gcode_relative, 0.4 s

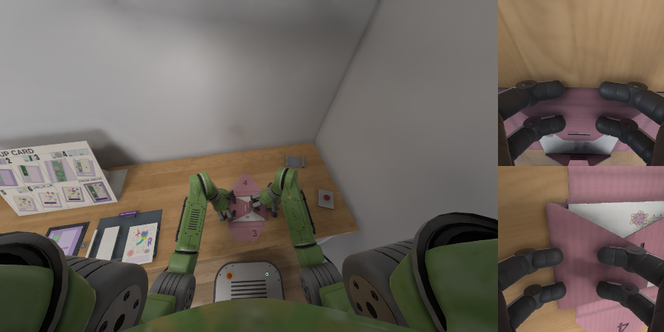R 385 -74 16, 0 28 -96, 0 96 28, 28, tips 18 -22 131, 18 22 131, -18 22 130, -18 -22 131. L 386 65 6, 0 -35 -94, 100 0 0, 28, tips 19 22 130, 18 -22 131, -18 -22 131, -18 22 130. Base. Head -2 55. Camera 103 -3 749, 57 -2 -82, -4 -100 0

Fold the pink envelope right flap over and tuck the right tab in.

T1 G91 G1 X0.7 Y7.5 Z2.1 A-1.2 B0.1 C0.0 S28.6
T2 G91 G1 X0.0 Y0.0 Z0.0 A0.0 B0.0 C0.0 S34.8
